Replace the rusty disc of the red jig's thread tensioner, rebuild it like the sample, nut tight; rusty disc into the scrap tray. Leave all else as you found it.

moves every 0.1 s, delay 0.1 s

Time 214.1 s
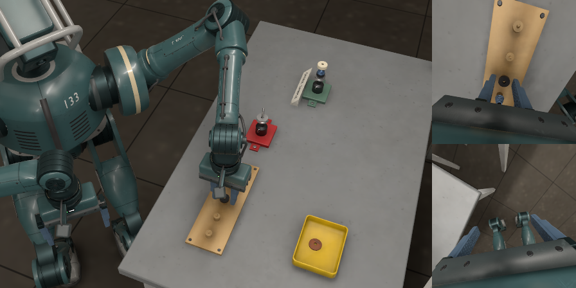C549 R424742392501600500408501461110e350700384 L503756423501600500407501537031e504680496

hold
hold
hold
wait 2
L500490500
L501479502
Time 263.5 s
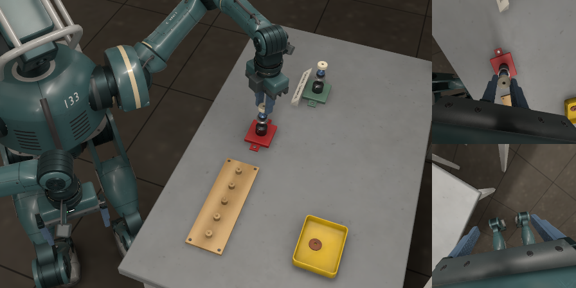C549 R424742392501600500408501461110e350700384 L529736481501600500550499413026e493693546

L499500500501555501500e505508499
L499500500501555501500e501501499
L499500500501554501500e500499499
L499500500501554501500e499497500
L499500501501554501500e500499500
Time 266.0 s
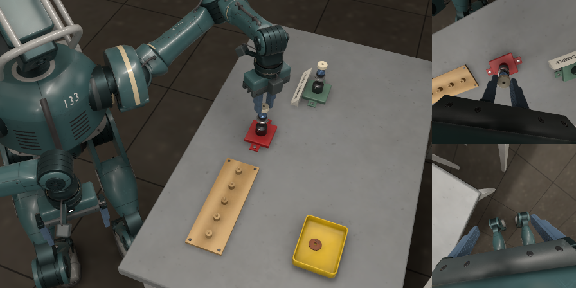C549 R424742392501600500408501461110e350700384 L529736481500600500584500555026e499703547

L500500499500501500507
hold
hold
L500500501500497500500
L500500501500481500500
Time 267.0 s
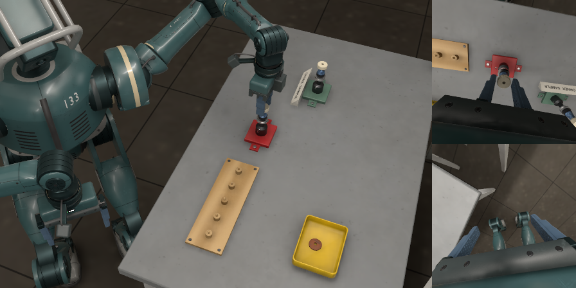C549 R424742392501600500408501461110e350700384 L528736481500600500536500593033e496697547

L500500500500474500500
hold
L500500500500499500500
L500500500500500500467
hold
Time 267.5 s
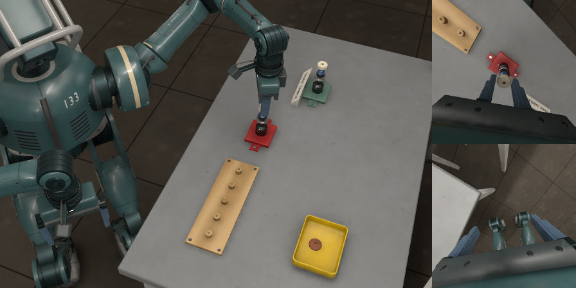C549 R424742392501600500408501461110e350700384 L529736481500600500496500600033e494694546

hold
hold
L500500500500504500500
L500500500500520500500e502504501
L500500500500537500500
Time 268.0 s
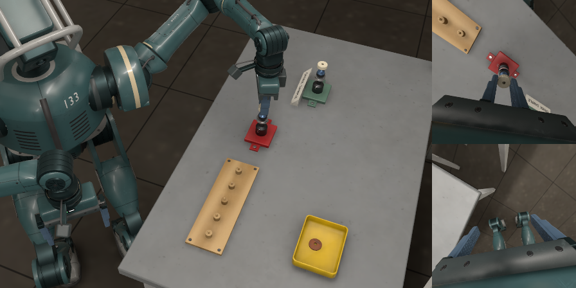C549 R424742392501600500408501461110e350700384 L529736481500600500498500600027e494694546

L500500500500545500500
L500500500500547500500
L500500500500546501500
L500500500500543501500e506511499
L500501499500527500500
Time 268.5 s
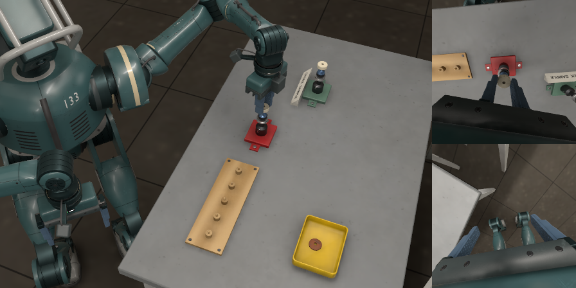C549 R424742392501600500408501461110e350700384 L528736481500600500569500572028e499702547

L500500500500510500500
hold
hold
L500500500500501500518
hold
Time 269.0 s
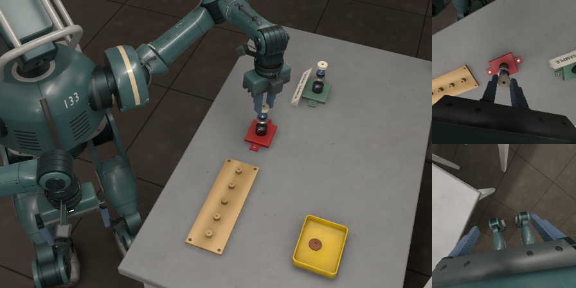C549 R424742392501600500408501461110e350700384 L529736481500600500584500554026e499703546

hold
hold
hold
hold
L500491500
L499479500e501494495
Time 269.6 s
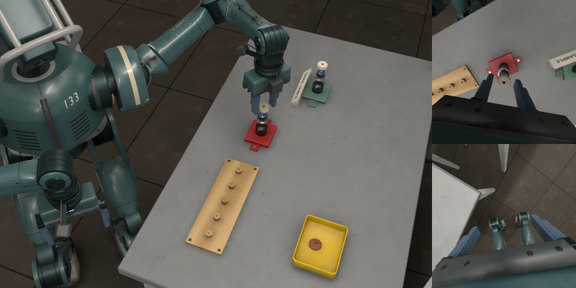C549 R424742392501600500408501461110e350700384 L529736481500600500585500553044e499703546

L498466501e495479494
L495457502e491472493
L486453505e489475496
L478455508e484477500
L474459511e475472504
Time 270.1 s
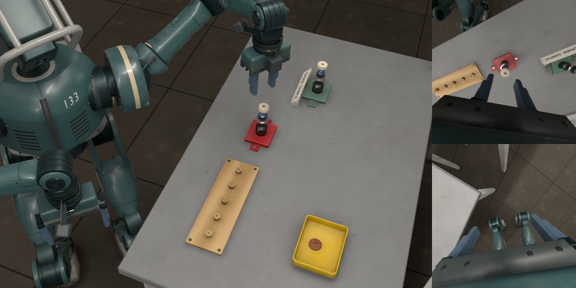C549 R424742392501600500408501461110e350700384 L525717482500600500585500553044e496693544

L473464511e469470505
L478473508e472475503
L485483505e480484502
L493493502500499500500e490492501
L498498501e496498500
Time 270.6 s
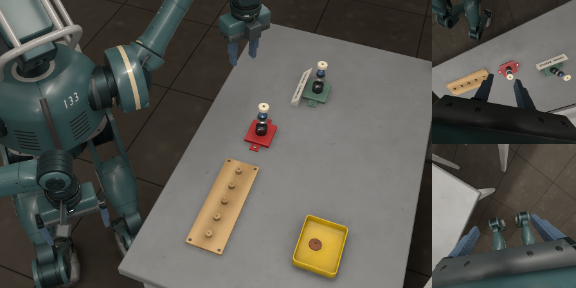C549 R424742392501600500408501461110e350700384 L513700487500600500585500553044e482680546

hold
L500500500
hold
hold
L500500500
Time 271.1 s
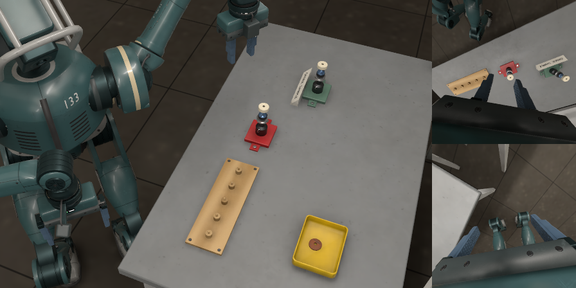C549 R424742392501600500408501461110e350700384 L512699487500600500585500553044e481679546

hold
hold
hold
hold
hold
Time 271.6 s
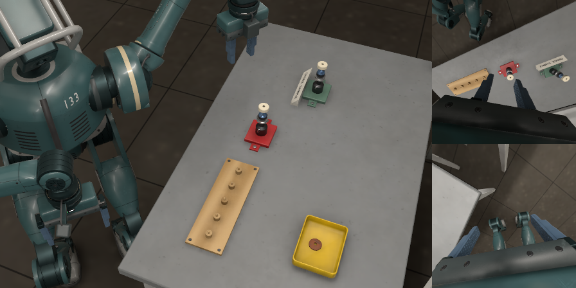C549 R424742392501600500408501461110e350700384 L512699487500600500585500553044e481679546

done
